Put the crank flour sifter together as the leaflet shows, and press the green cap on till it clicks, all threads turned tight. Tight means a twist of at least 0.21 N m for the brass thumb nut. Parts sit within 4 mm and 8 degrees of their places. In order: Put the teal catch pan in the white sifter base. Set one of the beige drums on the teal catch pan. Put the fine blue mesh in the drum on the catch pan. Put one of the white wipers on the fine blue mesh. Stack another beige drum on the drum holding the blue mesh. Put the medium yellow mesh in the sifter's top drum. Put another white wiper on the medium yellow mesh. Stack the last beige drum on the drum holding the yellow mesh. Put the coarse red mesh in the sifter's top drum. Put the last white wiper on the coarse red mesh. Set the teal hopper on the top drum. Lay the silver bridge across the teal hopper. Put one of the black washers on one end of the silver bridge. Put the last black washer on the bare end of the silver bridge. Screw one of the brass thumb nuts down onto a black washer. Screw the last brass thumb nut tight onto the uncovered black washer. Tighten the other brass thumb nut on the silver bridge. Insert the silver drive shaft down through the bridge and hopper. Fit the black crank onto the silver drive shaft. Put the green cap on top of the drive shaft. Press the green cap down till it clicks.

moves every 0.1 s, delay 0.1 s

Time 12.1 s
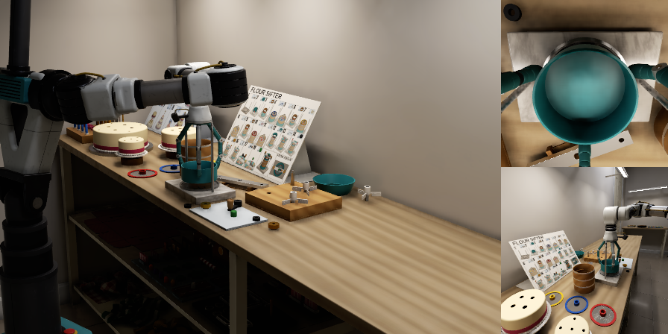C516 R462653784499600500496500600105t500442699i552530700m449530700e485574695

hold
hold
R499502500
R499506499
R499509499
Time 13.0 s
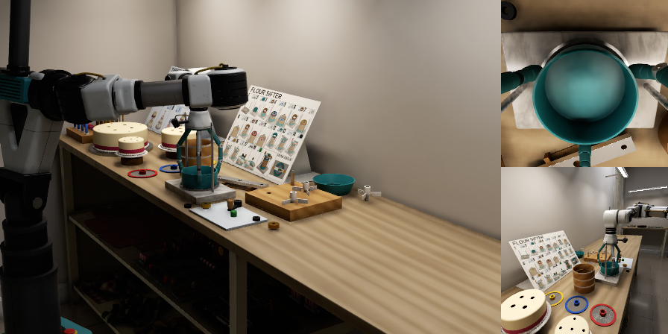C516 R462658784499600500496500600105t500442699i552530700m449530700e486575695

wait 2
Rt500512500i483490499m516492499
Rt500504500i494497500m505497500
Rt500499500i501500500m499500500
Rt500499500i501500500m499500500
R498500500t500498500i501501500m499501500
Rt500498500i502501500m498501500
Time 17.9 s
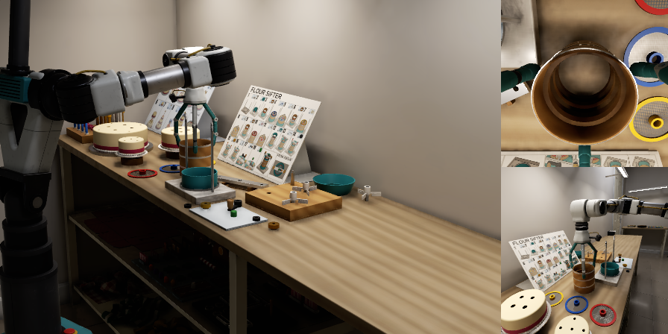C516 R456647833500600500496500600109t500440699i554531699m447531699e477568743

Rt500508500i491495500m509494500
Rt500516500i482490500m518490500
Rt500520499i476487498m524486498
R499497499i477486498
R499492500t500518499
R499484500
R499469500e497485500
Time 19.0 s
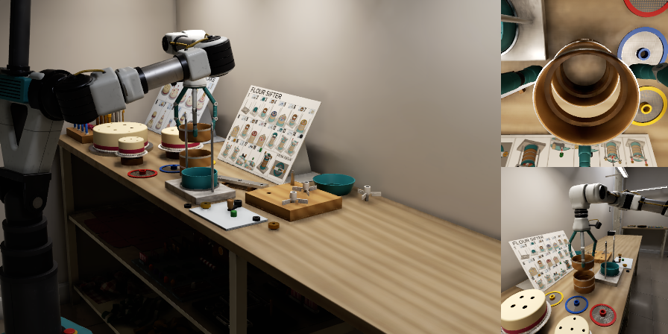C516 R456630833500600500496500600105t500443699i552531699m449530699e475561743

R501434480
R503441467
R505450455
R506462444e510486451
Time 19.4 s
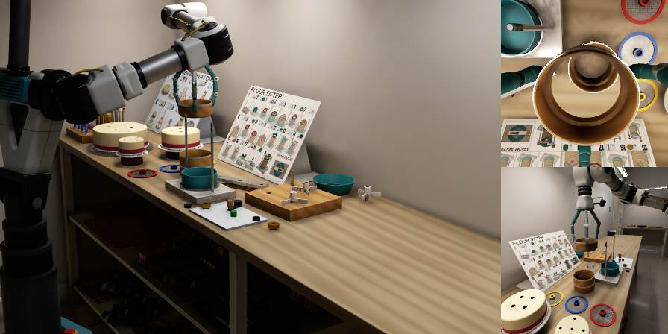C516 R457609825500600500495500600105t500443699i552531699m449530699e474551737

R507474437m524487498
R507485434
R507495433
R507511437
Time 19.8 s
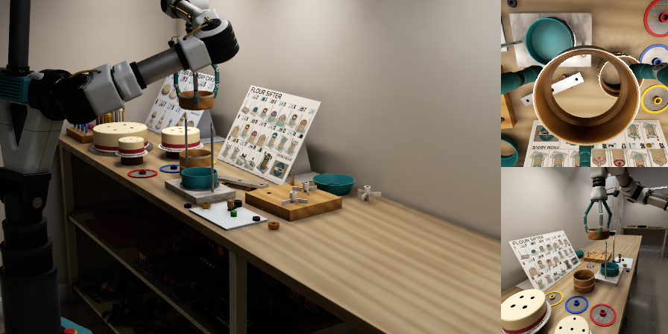C516 R460601804500600501495499600105t500443699i552531699m449531699e478548719

R506527444
R504545458
R502557473e507528468
R500565487
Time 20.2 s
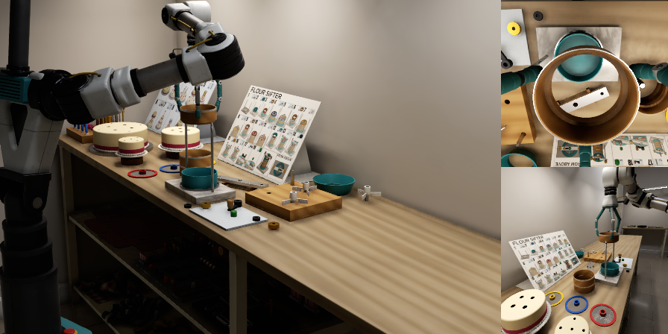C516 R462611786500600501495499600105t500443699i552531699m449531699e482556700

R499566495
R498564499
R499558500
R498545500
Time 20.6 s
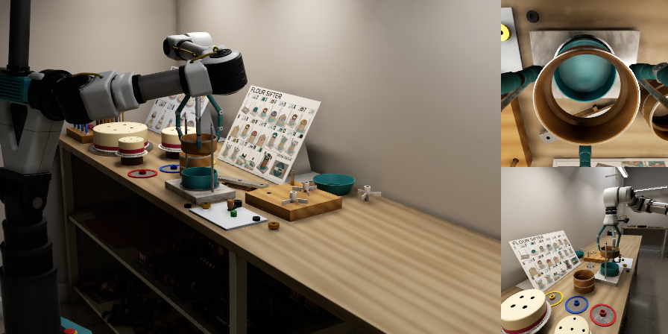C516 R462633784500600500495500600105t500443699i553531699m449531699e484565696

R498530500
R498515499
hold
hold
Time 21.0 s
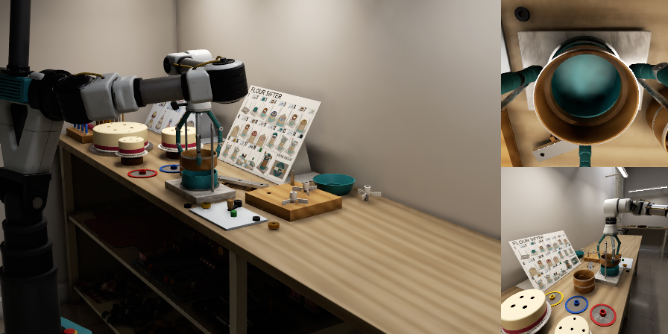C516 R462644784500600500495500600105t500443699i553531699m449531699e485571695

R499499500
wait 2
R499503499
R499507498i476487498
R499510498e500504497
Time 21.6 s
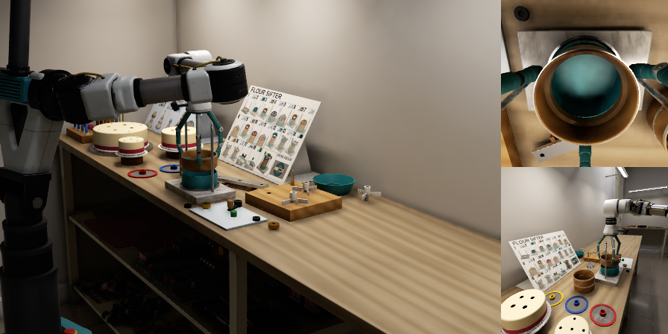C516 R462644784500600500495500600105t500443699i553531699m449531699e485571695

R499510499e500502497
R498509500
R498507500
hold
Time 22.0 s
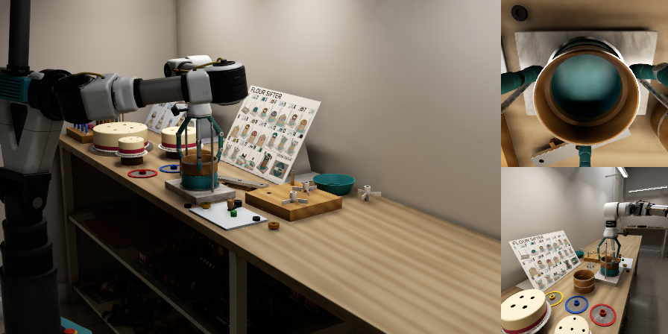C516 R462648783500600500496500600105t500443699i552531699m449531699e485572695

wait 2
Rt500509500i488493500m512493500
Rt500499500i500500501m500500501
Ri501500500m499500500
Rt500498500i501501500m499501500
Rt500498500i501501500m499501500
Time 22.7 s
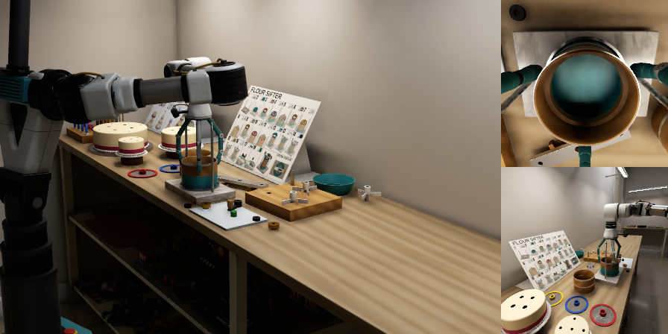C516 R462649783500600500495500600109t500441699i554532700m447531700e485572695

Rt500497500i502501500m498501500
Rt500491500i506503500m494503500
Ri505502500m495502500
Rt500495500i502501500
hold
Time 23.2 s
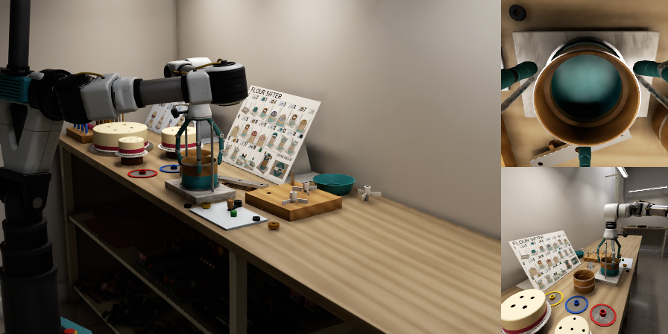C516 R462649783500600500496500600123t500433699i559535700m442534700e485572695

R498496500i499499500
R498490500
R499476500
R499460500
R498446501t500507501i495497500m504497500
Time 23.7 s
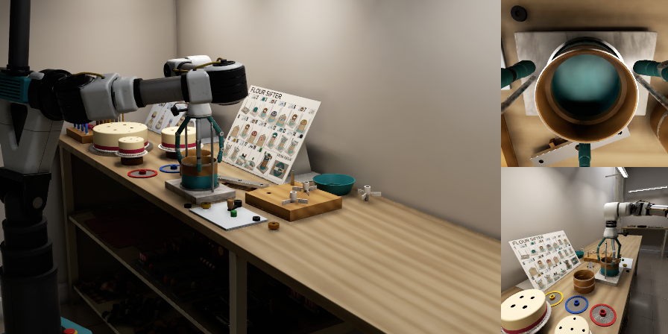C516 R462647783500600500496500600123t500432699i559534700m442534700e485571695

R497437501t500512501i491495500m509494500e495475502
R496432505t500512500i490494500m510494500e495473507
R494431511t500511500i490494500m510494500e494470514
R490436522t500511500i490494500m510494500e493469527
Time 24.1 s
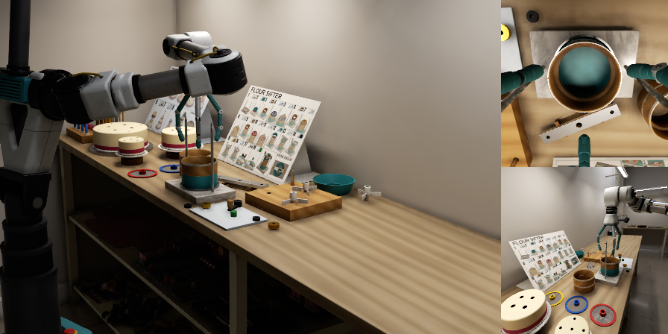C516 R462627784500600500496500600103t500443700i550529700m450529700e484563695

R485444534t500512500i490494500m510494500
R480457546t500512500i490494500m510494500
R476473556t500512500i490494500m511494500
R473489561t500512500i489494500m511494500
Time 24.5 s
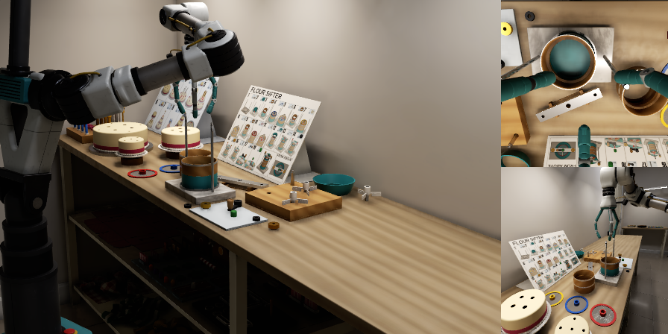C516 R458608794500600500495500600073t500458700i538522700m462522700e481553707

R473502564500499500500t500513500i489494500m511494500e485491562
R473510563t500506500i490494500m510495500e483495560
R473515563t500505500i495497500m505497500
R474520561t500503499i498499499m502499499
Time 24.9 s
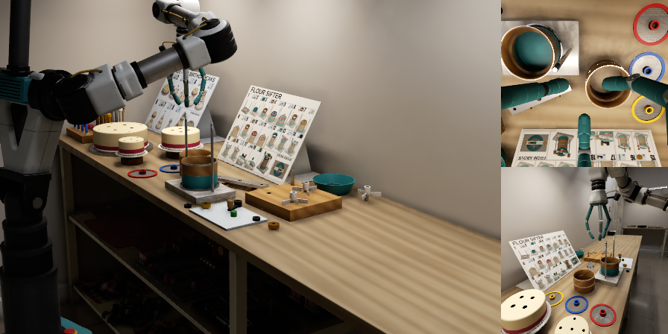C516 R450606815500600499495501600042t500473700i524514700m476514700e476548729

R475525560t500509498i492496498m508495498
R476532557t500501500i499500500m501499500
R477538553t500498501e479519548
R480545547t500496501e481521541
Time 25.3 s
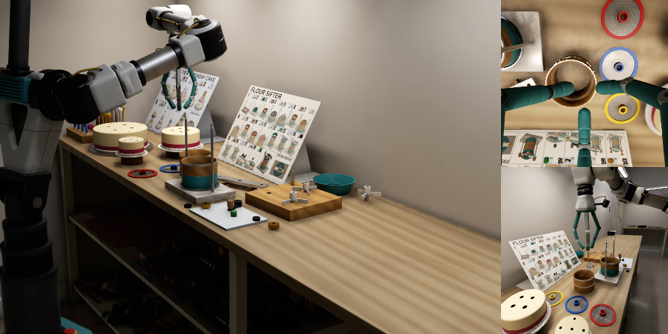C516 R442615836500600499495501600028t500480699i518511698m482510699e468551749

R483552539
R486558531
R490563523
R493564515e496534517
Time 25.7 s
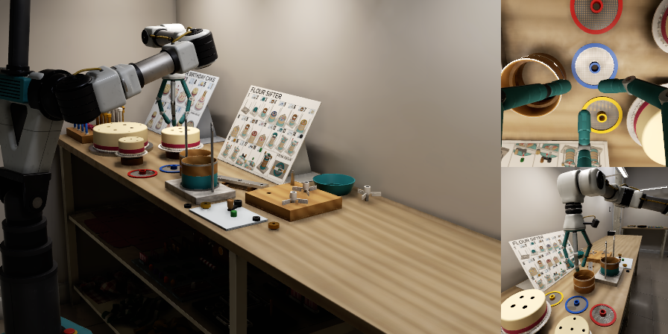C516 R436632851500600499495501600035t500476700i521512699m479512699e462559763

R495562508e499531510
R497552504
R498538501
R498523500
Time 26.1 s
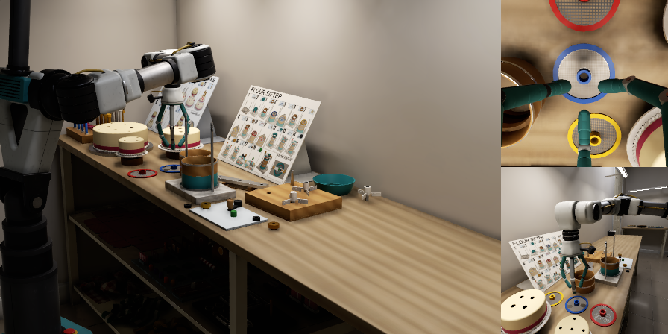C516 R434653855500600499495501600035t500476700i521512699m479512699e461570768

hold
hold
hold
hold
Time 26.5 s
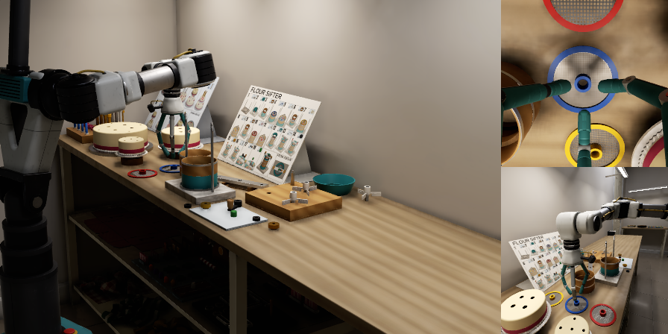C516 R434659855500600500495500600035t500476700i521512699m479512699e462573768

R499504499
R499509499
R499519499
R499525499
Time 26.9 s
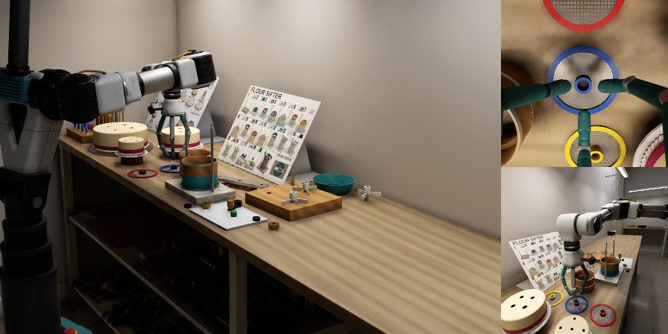C516 R434661855500600500495500600035t500476700i521512699m479512699e462574768

R499525498
R500518499
R499510499
hold
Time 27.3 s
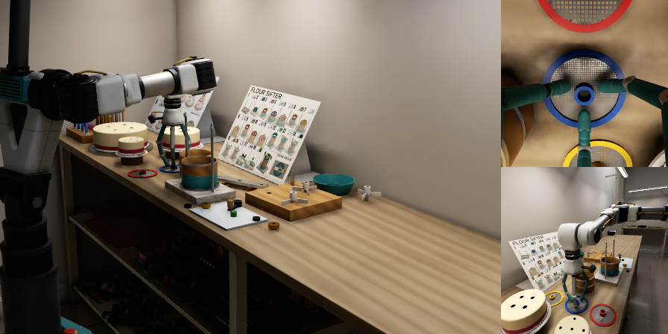C516 R434669854500600500495500600035t500476700i521512699m479512699e462578768

hold
Rt500503500i498499500m502499500
R499501499t500509500i493496500m507496500
Rt500512500i490494500m510495500
Rt500503499i496497499m504498499
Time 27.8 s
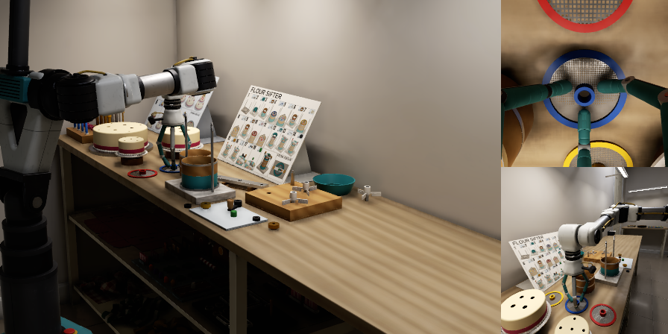C516 R434669854500600500495500600030t500479700i519511699m482510699e462579768

R499501500t500507498i491495497m509495497
Rt500511496i486492495m514492495
R499499500i487493496m513493496
R499494500
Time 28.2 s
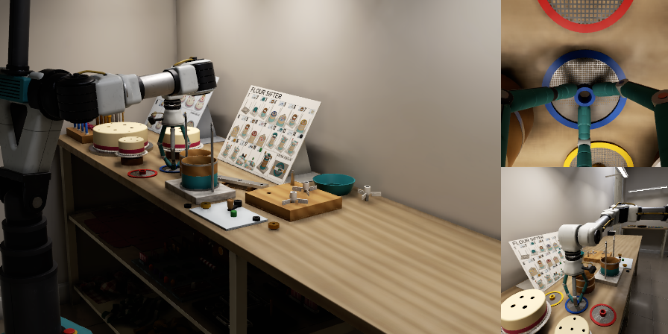C516 R434670854500600500495500600018t500485699i514508699m487507699e462579768

R499485500e500491499
R499468500t500509497i488492495e500481497
R499451499e499474498
R499439497e500469494
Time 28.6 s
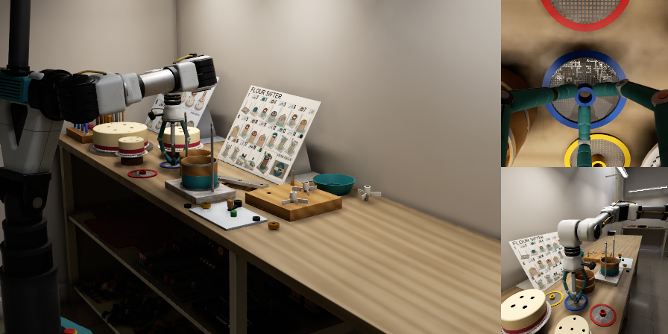C516 R435664854500600500495500600018t500485699i514508699m487507699e462576768

R500432493
R503431488
R506431481
R509435474e509469476
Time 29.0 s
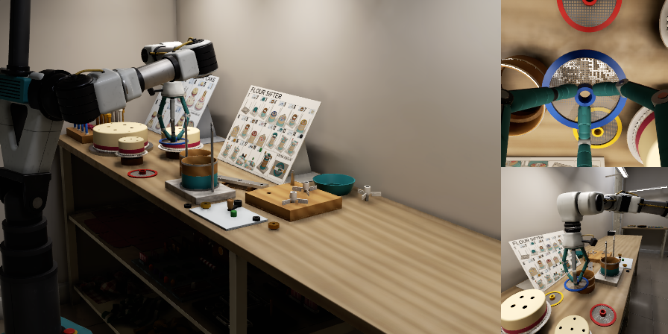C516 R436641852500600500495500600018t500485699i514508699m487507699e463565765

R511438466e512469469
R514444459
R517450452
R520458447
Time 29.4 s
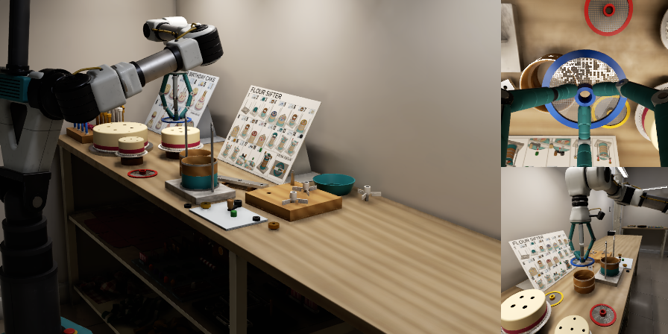C516 R440621840500600501495499600018t500485699i514508699m487507699e467554754

R521464444e520487448
R522467441e519490445
R522471439e517492442
R523475438
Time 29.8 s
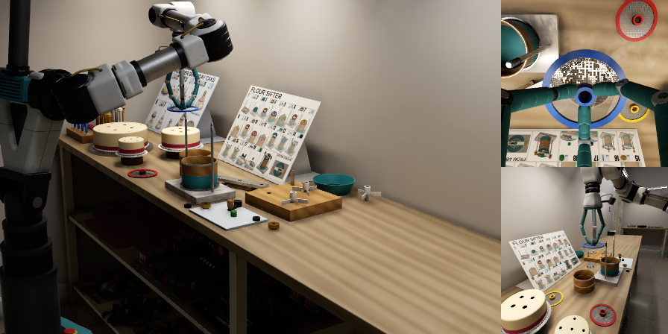C516 R448609821500600501495499600018t500485699i514508699m487507699e474549736

R523480437
R523491437
R523504438
R520525446e511523444
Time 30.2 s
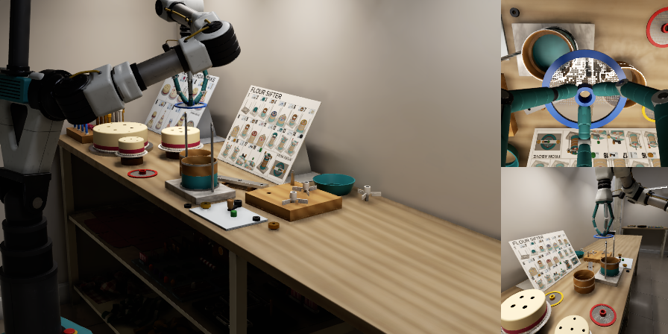C516 R456603800500600501495499600018t500485699i514508699m487507699e479549715

R516542456
R510557470
R505564482
R501564491
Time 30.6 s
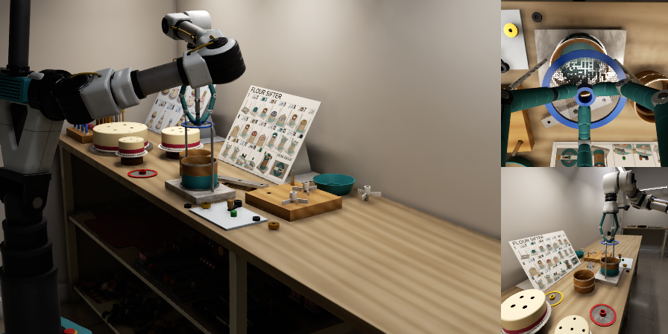C516 R462618785500600500495500600018t500485699i514508699m487507699e483558698

R499559497e505526492
R498546499e503517495
R498532500
R499516500
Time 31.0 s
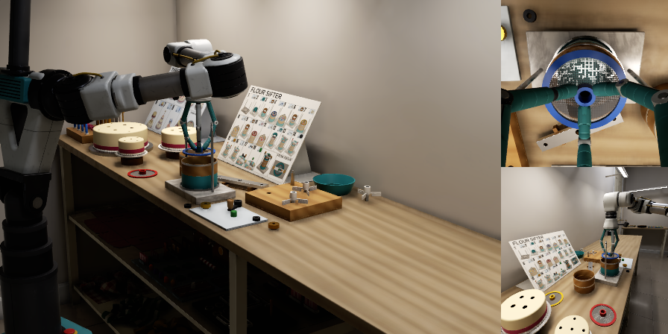C516 R462637784500600500495500600018t500485699i514508699m487507699e484567695

hold
R499500500
R498499500
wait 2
R499504501
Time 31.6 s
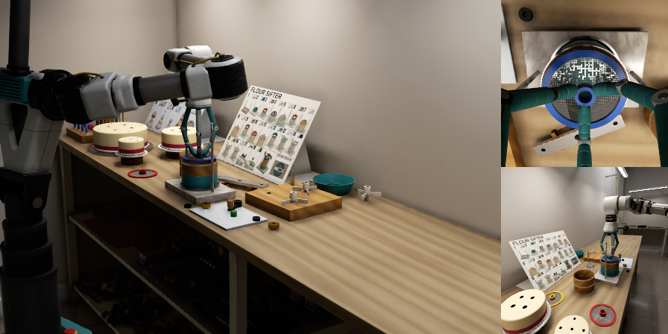C516 R462641784500600500495500600018t500485699i514508699m487507699e485568695

R500510501i487493495
R500517501
R500522500
R499520500
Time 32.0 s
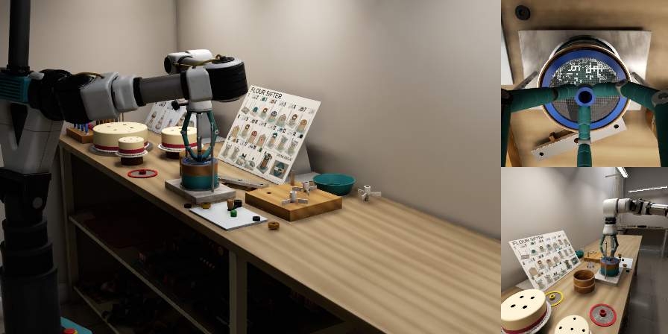C516 R463645784500600500495500600018t500485699i514508699m487507699e485570696

R498516500
R499510500
R499506500
R499503500
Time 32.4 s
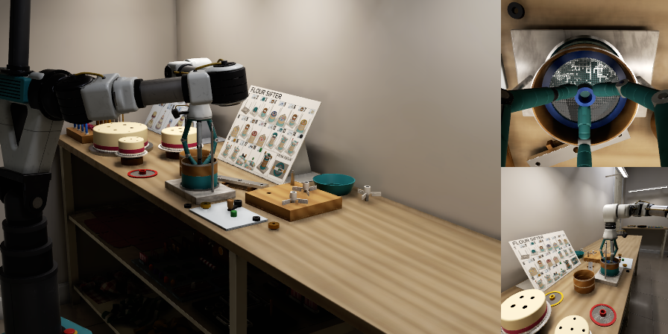C516 R463650784500600500495500600018t500485699i514508699m487507699e485572696

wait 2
Rt500504499i493496498m507497498
Rt500501500i500500501m500500501
Rt500499500i501501500m499501500
Rt500499500i501501500m498501500
Rt500498500i502501500m498501500
Rt500497500i503502500m497502500
Rt500494500i505503500m494504500
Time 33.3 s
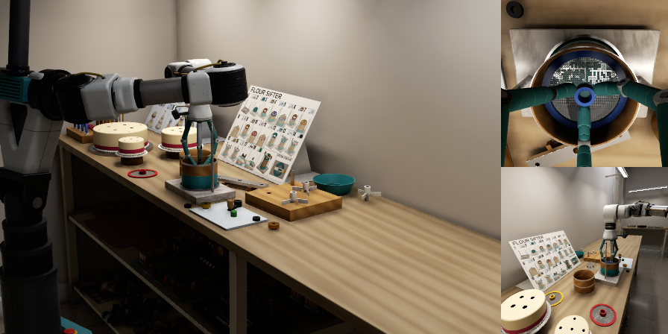C516 R463651784500600500495500600022t500483699i515509699m485508699e485573696

Rt500493501i506504501m493504501
Rt500493501i506504501m494504501
Rt500494501i505503501m495503501
R498497499t500495501i504502501m496503501
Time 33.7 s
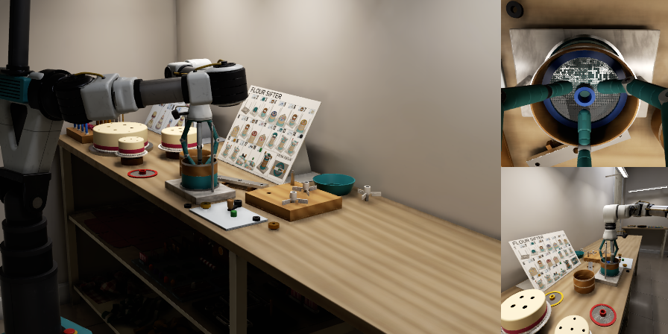C516 R463651784500600500495500600034t500477699i520512699m480512699e485573696

R498491499t500500501i500499500m501500500
R498477499t500507498i493495498m508495498
R499460500t500512497i486492496m514492496
R499445500i489494497e497478497
